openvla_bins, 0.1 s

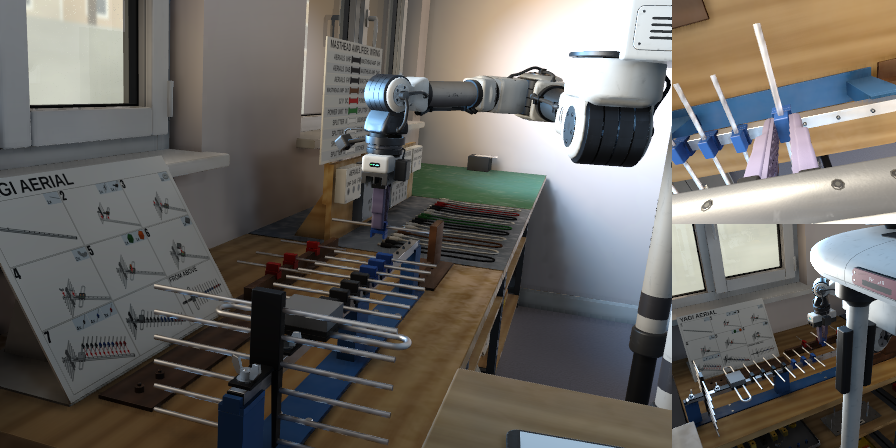R 78 -6 1190, -6 97 22, 33 -19 92, 13. Base. Camera 410, 6 -98 -21

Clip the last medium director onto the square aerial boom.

132 133 123 128 128 128 0 128 128 128
